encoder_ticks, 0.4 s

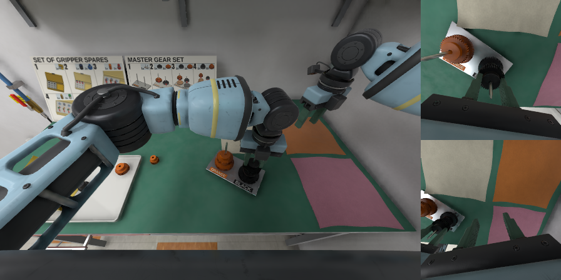R joints 118 51 -80 91 91 -101 20, 544 -318 1003, 0 0 -100, 35 -94 0, 53. L joints 118 -10 -94 75 93 -86 75, 439 -140 920, -1 0 -100, -17 -98 1, 37. Torso joints 408. Base. Head 0 49. Camera 191 0 1310, 66 0 -75, 0 -100 0
3390,2627,1139,3088,3085,896,2281,53,3393,1932,977,2904,3108,1069,2904,37,408,0,0,2048,2049,2601

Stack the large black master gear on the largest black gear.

3390,2627,1139,3088,3085,896,2281,53,3383,1932,971,2904,3099,1077,2904,0,408,0,0,2048,2048,2601
